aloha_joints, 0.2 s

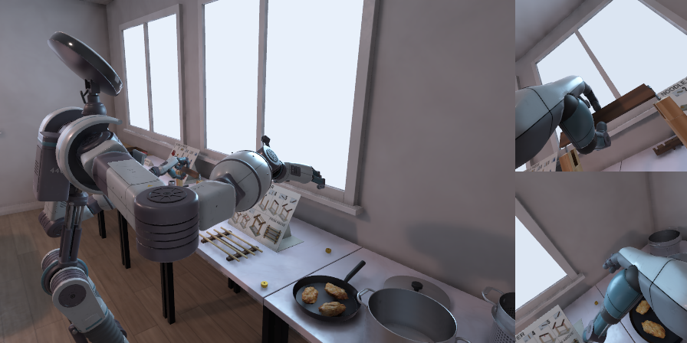R joints 133 98 -120 128 -135 41 -64, 616 -439 1238, 59 58 -56, 70 -71 0, 119, tips 22 -21 148, 30 137 149, 6 137 151. L joints -3 27 18 125 21 -16 10, 615 424 1088, 88 2 -48, -48 0 -88, 15, tips 25 -33 133, 27 -82 135, 9 -56 79. Torso joints 547. Base. Camera -235 -1228 1577, 62 74 -26, 77 -63 3
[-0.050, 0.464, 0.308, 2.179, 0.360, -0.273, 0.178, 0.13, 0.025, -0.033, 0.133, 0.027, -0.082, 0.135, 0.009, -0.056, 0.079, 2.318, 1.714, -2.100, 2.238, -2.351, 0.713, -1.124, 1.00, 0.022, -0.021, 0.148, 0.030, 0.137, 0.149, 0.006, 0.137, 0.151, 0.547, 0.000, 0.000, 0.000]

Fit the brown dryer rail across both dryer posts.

[-0.038, 0.468, 0.300, 2.161, 0.360, -0.266, 0.177, 0.00, 0.026, -0.047, 0.128, 0.029, -0.067, 0.129, 0.009, -0.056, 0.078, 2.318, 1.713, -2.101, 2.238, -2.352, 0.713, -1.123, 1.00, 0.022, -0.021, 0.148, 0.030, 0.137, 0.149, 0.006, 0.137, 0.151, 0.547, 0.000, 0.000, 0.000]
